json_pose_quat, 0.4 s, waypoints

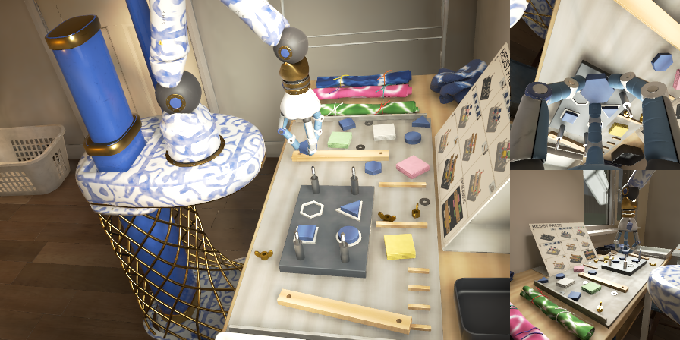R 365 -32 144, 1 1 -100, 100 -2 1, 36, tips 0 -22 146, 23 14 146, -24 14 146. Base. Camera 604 -1027 830, -29 76 -58, 96 23 -18
{"arm": {"position": [0.365, -0.032, 0.144], "rotation": [0.001, 0.714, 0.700, 0.005], "gripper": 0.036, "thumb": [0.000, -0.022, 0.146], "index": [0.023, 0.014, 0.146], "middle": [-0.024, 0.014, 0.146]}, "base": [0.000, 0.000, 0.000]}

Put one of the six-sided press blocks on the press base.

{"arm": {"position": [0.381, -0.127, 0.105], "rotation": [0.002, 0.754, 0.656, -0.001], "gripper": 0.021, "thumb": [0.000, -0.012, 0.142], "index": [0.010, 0.006, 0.140], "middle": [-0.011, 0.006, 0.141]}}
